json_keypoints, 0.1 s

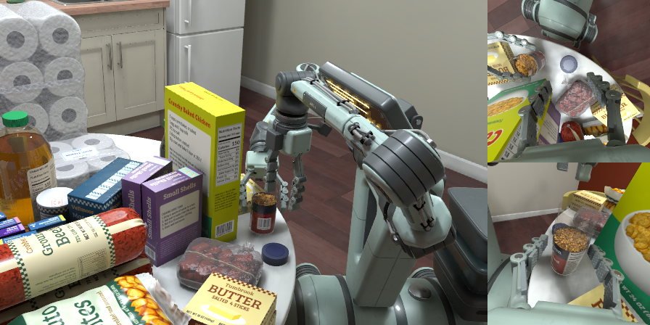R 368 -19 65, -1 93 -36, 100 0 -1, 82. L 345 98 170, 0 0 -100, -52 85 0, 73. Camera 485 997 700, -5 -89 -45, -100 3 6
{"right": {"points": [368.4, -131.2, 108.1, 316.6, -19.2, 65.9, 419.0, -18.9, 65.0]}, "left": {"points": [344.0, 98.0, 290.3, 320.0, 137.9, 170.2, 369.0, 58.4, 170.4]}}

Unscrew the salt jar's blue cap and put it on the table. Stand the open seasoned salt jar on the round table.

{"right": {"points": [367.6, -157.3, 122.3, 316.2, -45.3, 79.4, 418.6, -45.2, 79.2]}, "left": {"points": [343.8, 98.0, 290.7, 319.9, 137.8, 170.7, 368.9, 58.4, 170.8]}}
